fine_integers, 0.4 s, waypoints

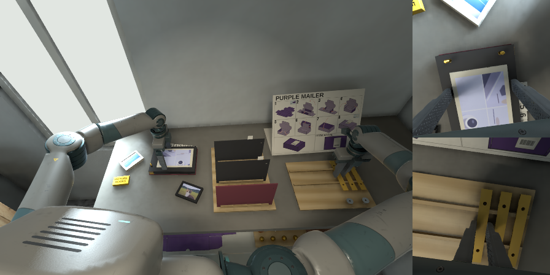R 493 -745 27, 0 0 -100, -11 -99 0, 20. L 716 28 42, 0 1 -100, 99 -16 0, 123. Base. Camera 19 -142 907, 67 -3 -74, -12 -99 -6
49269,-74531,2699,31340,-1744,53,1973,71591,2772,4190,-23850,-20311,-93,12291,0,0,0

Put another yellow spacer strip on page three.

49792,-72962,6993,31339,-1742,53,0,71468,2717,8919,-24068,-20314,-87,12291,-7,-14,3
